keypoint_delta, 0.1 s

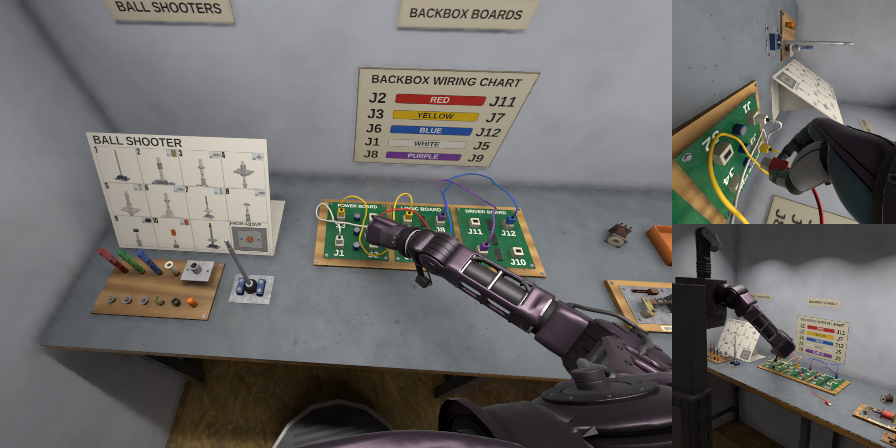R 97 594 419, 2 62 78, -99 -8 9, 4, tips 13 28 104, 13 51 105, 6 38 53, -9 35 48, -18 35 43. Base. Camera 1525, 0 81 59, 100 0 0

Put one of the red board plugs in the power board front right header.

R500530498495493504504495502t502521491i504480491m500500500r500500500l501499501 B500500500
